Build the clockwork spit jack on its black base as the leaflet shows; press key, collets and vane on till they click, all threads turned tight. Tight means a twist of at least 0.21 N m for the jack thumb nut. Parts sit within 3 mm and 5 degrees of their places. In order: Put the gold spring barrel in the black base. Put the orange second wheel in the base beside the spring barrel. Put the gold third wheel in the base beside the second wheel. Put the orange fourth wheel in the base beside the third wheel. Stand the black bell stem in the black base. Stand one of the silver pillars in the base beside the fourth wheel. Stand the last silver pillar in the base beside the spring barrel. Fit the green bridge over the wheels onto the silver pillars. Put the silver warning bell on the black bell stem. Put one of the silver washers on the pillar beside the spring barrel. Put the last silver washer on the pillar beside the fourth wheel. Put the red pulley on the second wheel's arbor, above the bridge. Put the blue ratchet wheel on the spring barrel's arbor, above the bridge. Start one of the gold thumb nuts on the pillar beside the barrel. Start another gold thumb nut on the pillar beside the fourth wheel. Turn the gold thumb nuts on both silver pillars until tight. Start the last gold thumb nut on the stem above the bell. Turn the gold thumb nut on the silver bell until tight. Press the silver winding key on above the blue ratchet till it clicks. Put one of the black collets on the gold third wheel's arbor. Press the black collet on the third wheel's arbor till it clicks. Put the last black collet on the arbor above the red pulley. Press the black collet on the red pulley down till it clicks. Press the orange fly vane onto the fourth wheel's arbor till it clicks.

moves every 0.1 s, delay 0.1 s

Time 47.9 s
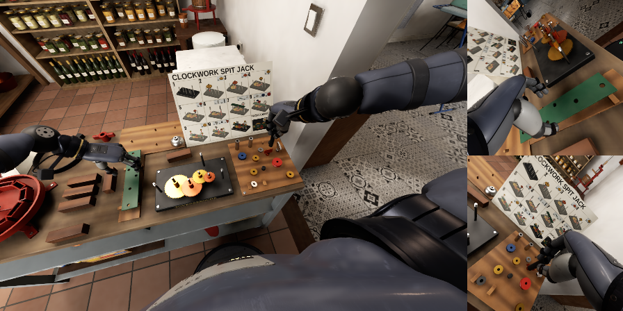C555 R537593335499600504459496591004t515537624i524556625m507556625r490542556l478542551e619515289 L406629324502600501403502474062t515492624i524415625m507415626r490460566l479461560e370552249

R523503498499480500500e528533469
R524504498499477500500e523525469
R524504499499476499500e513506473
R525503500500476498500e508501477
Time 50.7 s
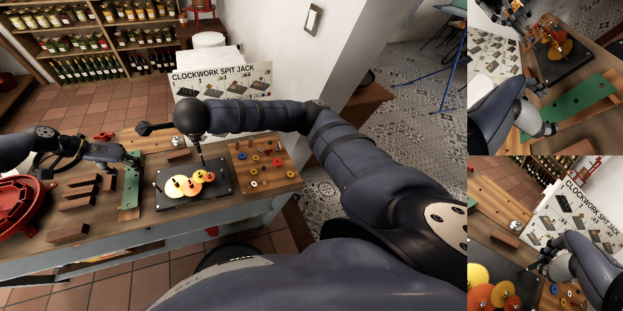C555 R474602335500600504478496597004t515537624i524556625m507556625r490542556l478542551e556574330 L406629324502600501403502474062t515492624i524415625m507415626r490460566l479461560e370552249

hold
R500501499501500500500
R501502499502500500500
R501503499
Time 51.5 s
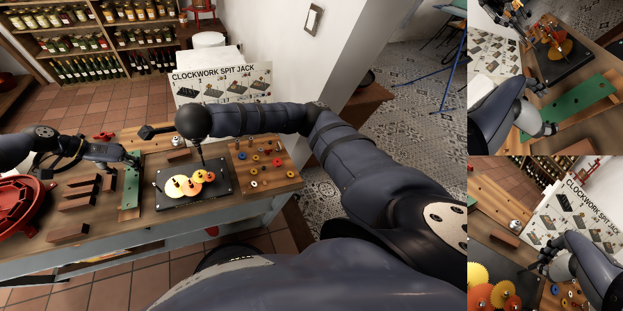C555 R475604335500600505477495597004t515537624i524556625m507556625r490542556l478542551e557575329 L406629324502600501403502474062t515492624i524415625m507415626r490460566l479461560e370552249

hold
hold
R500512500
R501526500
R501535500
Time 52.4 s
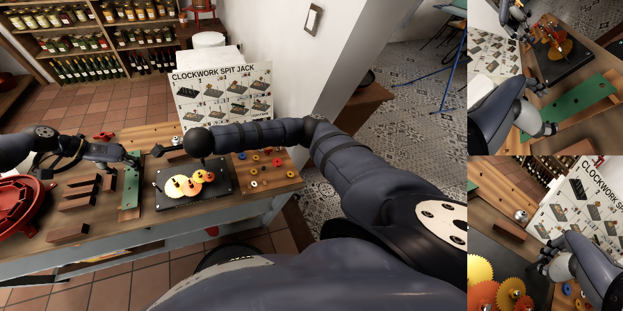C555 R474621335499600506477494597004t515537624i524556625m507556625r490542556l478542551e559584326 L406629324502600501403502474062t515492624i524415625m507415626r490460566l479461560e370552249

R500508500t500499500i500501500m500501500r500499500
Rt500498500i500502500m501502500r500499500
R500499500t500497500i500504500m500503500
Rt500496500i500505500m500504500
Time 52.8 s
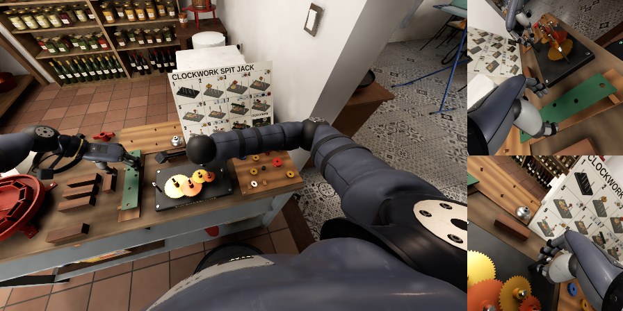C555 R474625335499600506477494597007t515535624i525558625m507558625r490542556l478542551e560585325 L406629324502600501403502474062t515492624i524415625m507415626r490460566l479461560e370552249

Rt500495500m500505500r500499502l500498504
Rt500497500i499503500r500499506l500499503
Rm500502500r500499505l501498506
R500497500l501499502
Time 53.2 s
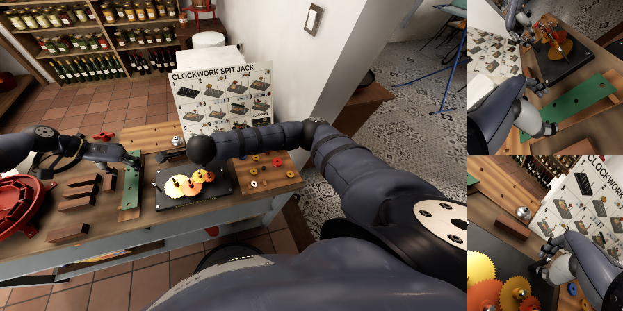C555 R474625335499600506477494597017t515531624i524562625m507563625r490541558l478541553e560585325 L406629324502600501403502474062t515492624i524415625m507415626r490460566l479461560e370552249

R500487500r500500505l501498504
R502475501t500498500i500502500m500502500
R510469506499502500500r500500504l500500503
R519472513499503500500t500498500l500500502
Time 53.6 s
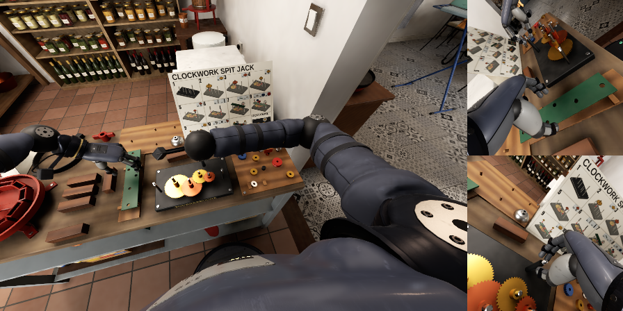C555 R475619335499600506477494597018t515530624i524563625m507564625r490540564l479539558e559583326 L406629324502600501403502474062t515492624i524415625m507415626r490460566l479461560e370552249

R530488522500504500500e529489501
R538506528499506500500e538495496
R541514530499506500500e541499492
R541515530499506500500e540499490
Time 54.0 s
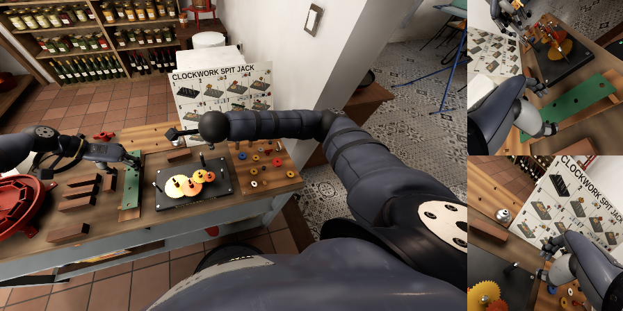C555 R487614344499600505484495599021t515529624i524565625m507565625r490540566l478539559e571579327 L406629324502600501403502474062t515492624i524415625m507415626r490460566l479461560e370552249

R540515529499506500500e537498489
R538515527500506500500
R528515520500504500500
R517513512500502500500
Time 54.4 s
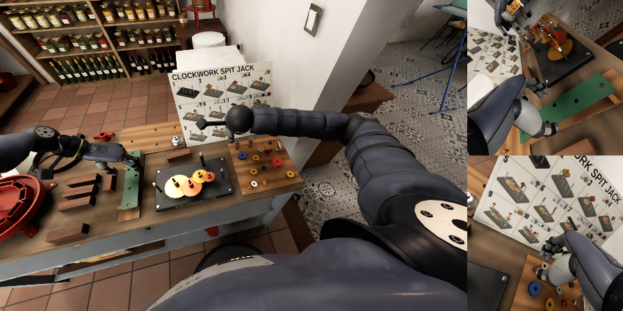C555 R504621356500600504493496600022t515529624i524565625m507565625r490540566l478539559e587579322 L406629324502600501403502474062t515492624i524415625m507415626r490460566l479461560e370552249

R507508505500501499500
hold
hold
R500500500
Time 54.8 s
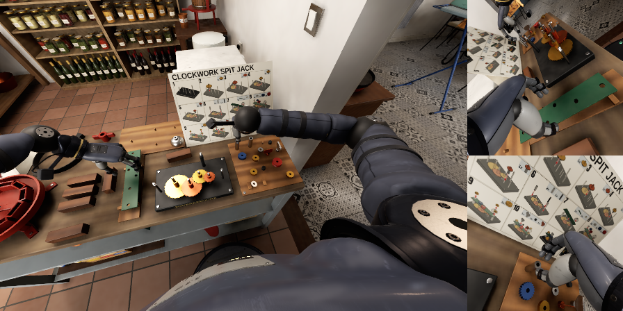C555 R508624359500600503495497600022t515529624i524565625m507565625r490540566l478539559e590579320 L406629324502600501403502474062t515492624i524415625m507415626r490460566l479461560e370552249

R501501500
R501506501
R501511501500500501500
R500514500
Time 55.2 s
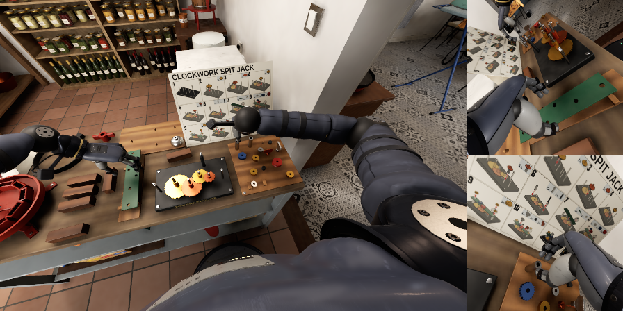C555 R509625359500600504495496600022t515529624i524565625m507565625r490540566l478539559e590580320 L406629324502600501403502474062t515492624i524415625m507415626r490460566l479461560e370552249

R500514500t500504500i500497500m500496500
R500510500t500505500i500496500m500495500
R500506500m500495500
R500503500t500504500i500496500m500495500
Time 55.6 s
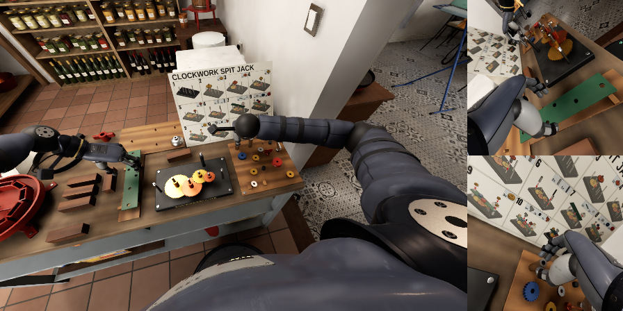C555 R509631359499600503495497600016t515531624i524563625m507562625r490540566l478539559e590582318 L406629324502600501403502474062t515492624i524415625m507415626r490460566l479461560e370552249

R500502500t500499500i500496500m500499500
Ri500496500
Ri500496500
Rt500505499i499500500m499497499
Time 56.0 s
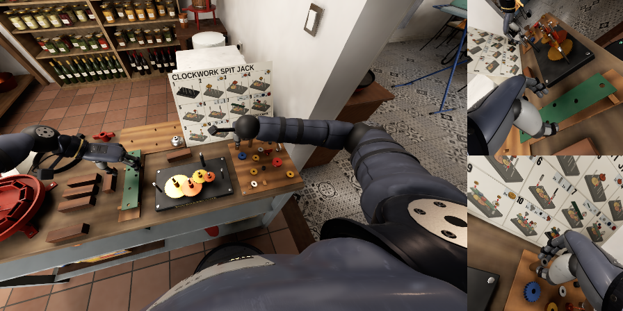C555 R509632360499600504495496600013t515531625i524559625m507560626r490540566l478539559e590583318 L406629324502600501403502474062t515492624i524415625m507415626r490460566l479461560e370552249

Rt501511497i499499499m499495498r500500498l501501498
R500498499t501510498r500500497
R500487499i500497499l501501497
R499474498501501500500t501508498i499495499m500495498r500500497e500487506
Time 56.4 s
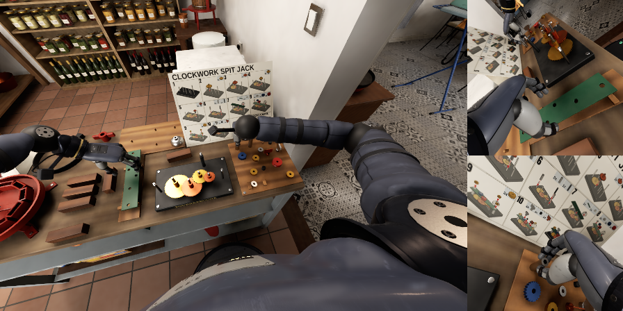C555 R509632359500600503495497600010t515534624i523559625m506559625r490540564l479539558e590583318 L406629324502600501403502474062t515492624i524415625m507415626r490460566l479461560e370552249

R495465487500502500500t501509497i499494498m500494498r500500497l500500498
R490463474500503500500t501510497l500500498
R485469462500504500500t501512496i499494497m500494497r500500497l500500498
R483476456500506499500t501514496i499494498m500493497l500501498
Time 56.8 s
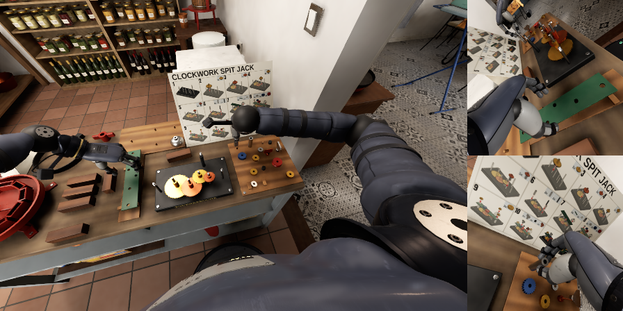C555 R506619354499600504497496600009t515534624i523558625m506558625r490540561l479540555e588578321 L406629324502600501403502474062t515492624i524415625m507415626r490460566l479461560e370552249

R482479454499506499500t501514495r500501497l500501498e465496513
R481480453499506500500l500501498e461481517
R481482452499506500500i499493498r500501498l500501498e457458521
R483486455499506499500e455442520
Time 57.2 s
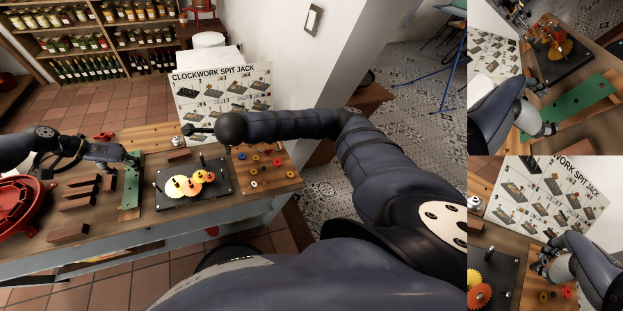C555 R498608332499600504507496600009t515535624i524559625m506558625r490541558l478541552e570570329 L406629324502600501403502474062t515492624i524415625m507415626r490460566l479461560e370552249

R489499469500505499500e465453512
R494511484r500501499e480479504
R498511494e492494501
hold
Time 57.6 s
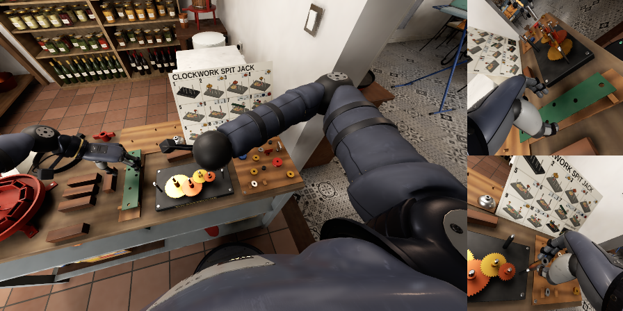C555 R494608321501600504513496599008t515535624i524558625m506558625r490541557l478542552e561558333 L406629324502600501403503474062t515492624i524415625m507415626r490460566l479461560e370552249

R501501499
hold
hold
R500501500502500500500e496495500
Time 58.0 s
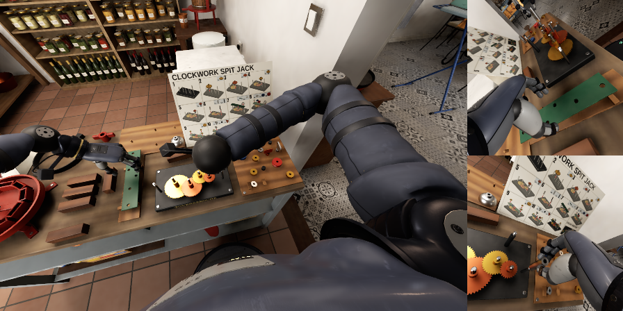C555 R493610321500600504512496599008t515535624i524558625m506558625r490542556l478542551e560558333 L406629324502600501403502474062t515492624i524415625m507415626r490460566l479461560e370552249

R501502499503500500500e494493500
R501503499503500500500e496492501
R500504499e497492501
R500504499e496492500
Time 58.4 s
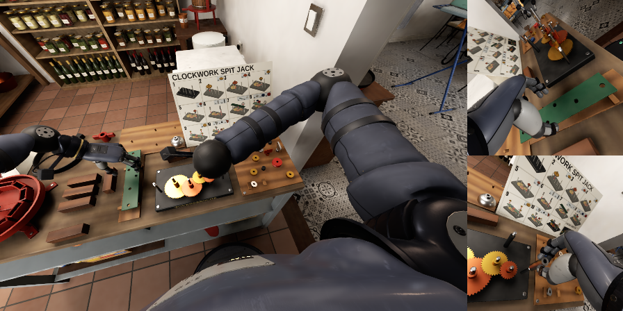C555 R494611321501600507513493599008t515535624i524558625m506558625r490542556l478542551e558556333 L406629324502600501403502474062t515492624i524415625m507415626r490460566l479461560e370552249

R500503500e497492500
hold
R500500500
hold
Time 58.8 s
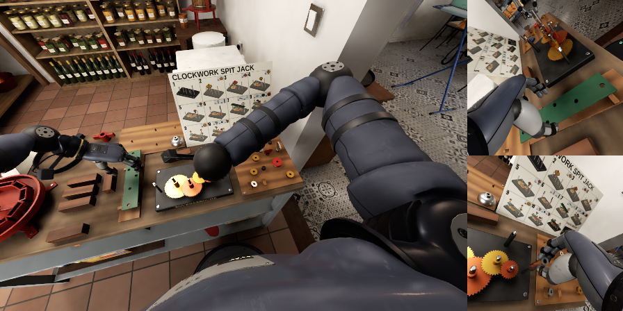C555 R494612320501600507513493599008t515535624i524558625m506558625r490542556l478542551e557553333 L406629324502600501403502474062t515492624i524415625m507415626r490460566l479461560e370552249

hold
R500509500e497497500
R500520500t500512496i498492497r499501499e495495500
R500527500e490494501
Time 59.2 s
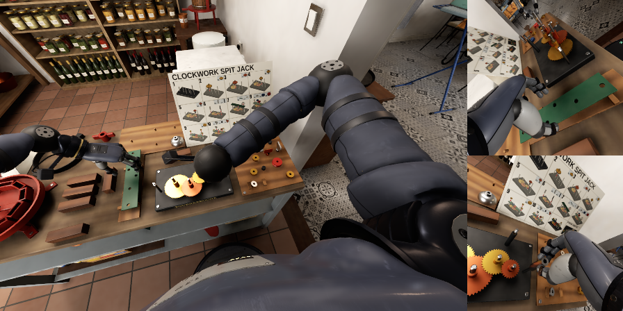C555 R493615321501600507513493599008t515535624i524558625m506558625r490542556l478542551e557552333 L406629324502600501403502474062t515492624i524415625m507415626r490460566l479461560e370552249

R500528500e488498500
R500525500
R500519499t501510497i499495498m500494497
R501512499t501503499i500498499m500498499
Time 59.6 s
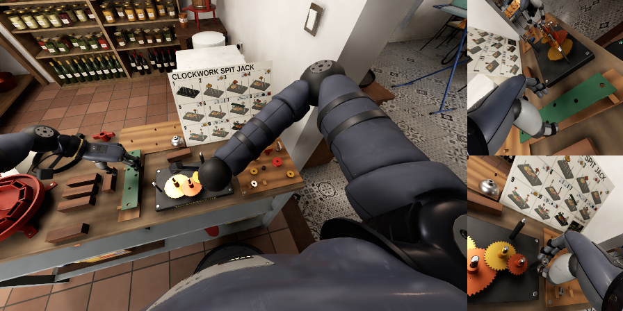C555 R493626321501600508513492599008t514535624i524558625m506559625r490543556l478542551e553552333 L406629324502600501403502474062t515492624i524415625m507415626r490460566l479461560e370552249

R501506499t500499500i500501500m500501500
Rt500498500i500502500m500502500
Rt500497500i500503500m500503500
Rt500496500i500504500m500504500
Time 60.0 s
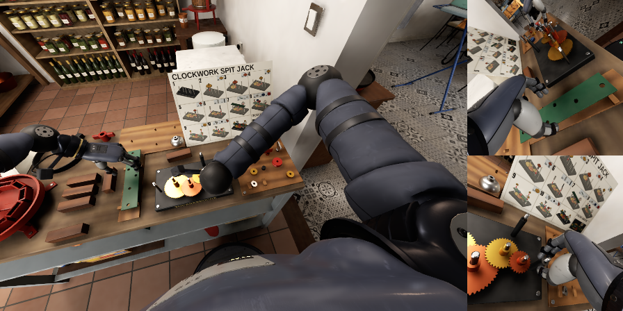C555 R494628320500600508513492599012t514533624i524560625m506561625r490543556l478542551e553554333 L406629324502600501403502474062t515492624i524415625m507415626r490460566l479461560e370552249

Rt500497500
Ri500503500m500503500r500499501l500500501
R500499500t501499500r500498504l501498503
Ri499502500l500499503
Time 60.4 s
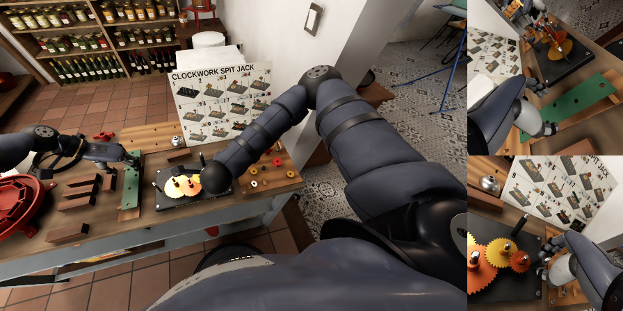C555 R494628320501600507513493599019t514530624i524564625m506565625r490542556l478542552e553554333 L406629324502600501403502474062t515492624i524415625m507415626r490460566l479461560e370552249

Rt501499501r500499507l501498505
R500493500
R500481500l500500503
R503471505500499500500r500500502l500500502e510478500
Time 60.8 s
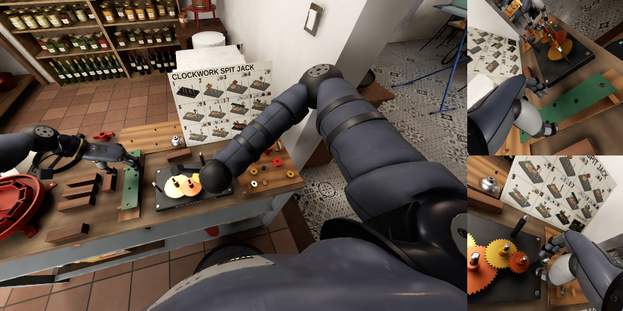C555 R494626320501600507513493599021t515529625i523565625m506565625r490541563l479539557e553554333 L406629324502600501403502474062t515492624i524415625m507415626r490460566l479461560e370552249

R509466512500498499500r500500502
R516473523499495499500
R524491534499492500500l501500501
R529505541499490500500e559493490
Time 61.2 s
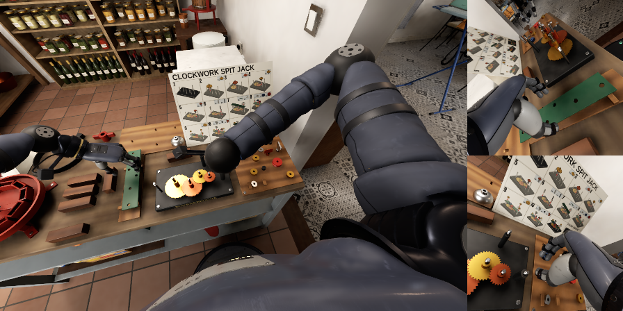C555 R499614328501600507507493600022t515529625i523565625m506565625r490541565l478539559e563544333 L406629324502600501403503474062t515492624i524415625m507415626r490460566l479461560e370552249

R530509543499489500500e557495486
R529508543499489500500e553497483
R528508542499490500500e546500482
R528508541499490500500e541502481
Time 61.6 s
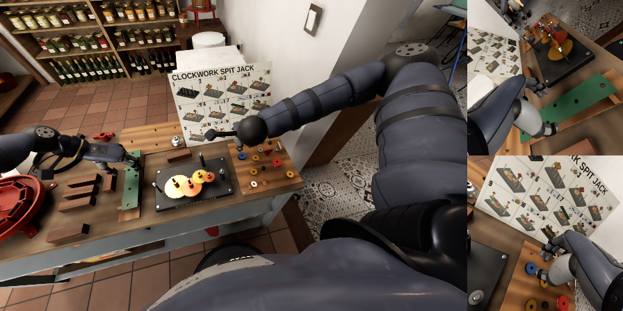C555 R511618346500600505491495600021t515529625i523565625m506565625r490541566l479539559e586542326 L406629324502600501403502474062t515492624i524415625m507415626r490460566l479461560e370552249

R528508540499490501500e533502482
R523509533500492501500e522503487
R514512521500495500500
R507512509
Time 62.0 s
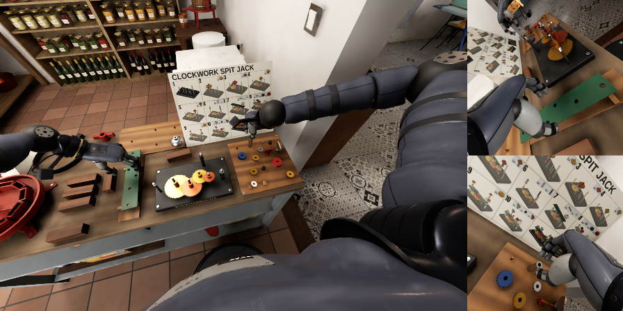C555 R522622361499600504479496598021t515529625i523565625m506565625r490541566l479539559e600543319 L406629324502600501403502474062t515492624i524415625m507415626r490460566l479461560e369552249

R502506503
hold
hold
R500505500
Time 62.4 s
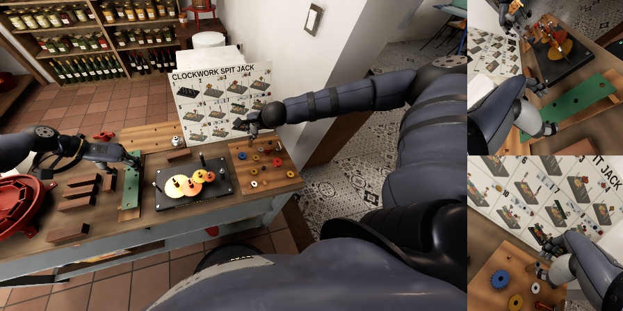C555 R523624363500600503478497597021t515529625i523565625m506565625r490541566l479539559e601544319 L406629324502600501403502474062t515492624i524415625m507415626r490460566l479461560e370552249

R500511500501500500500
R500514500
R500514500t500505500i500497501m500495500
R500510500t500506500i500496501
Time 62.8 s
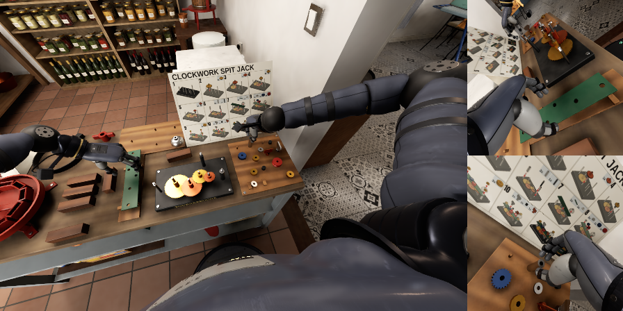C555 R523629363500600504478496597021t515529625i523565625m506565625r490541566l479539559e601546319 L406629324502600501403502474062t515492624i524415625m507415626r490460566l479461560e370552249

R500506500t500506500i500495500m500495500
R500503500t500506500i500493500m500494500
R500502500t500500499i500493499m500499499
Rt500505498i500498499m500498499
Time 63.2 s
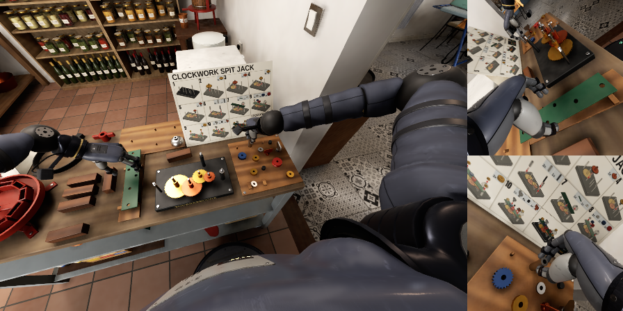C555 R523631363500600504478496597012t515533625i524560626m506560626r490541566l479539559e600548320 L406629324502600501403502474062t515492624i524415625m507415626r490460566l479461560e370552249

Rt501512496i499497498m500496498r500500498l500500499
Rt502518495i499496498m500494498r500500497l500500497
Rt502513496m500495498l501500497
R500498500r500500497
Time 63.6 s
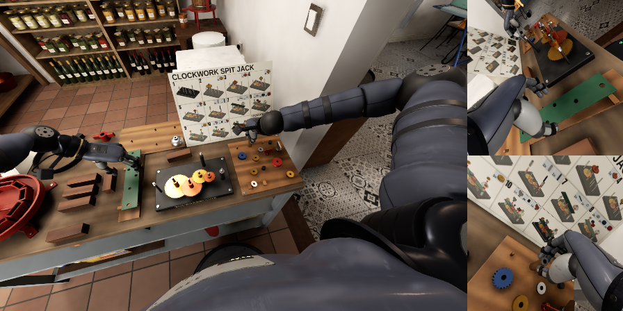C555 R523632363500600504478496597010t515535624i524560626m507560626r490541564l479539557e600548320 L406629324502600501403502474062t515492624i524415625m507415626r490460566l479461560e370552249

R500487500i499494498m499494497r500500497l501501498
R500473500t501512496l500500498e505484496
R500459500t501513496r500500497l500500498e506477494
R499451499t502514496i498493498l500500498e508475492
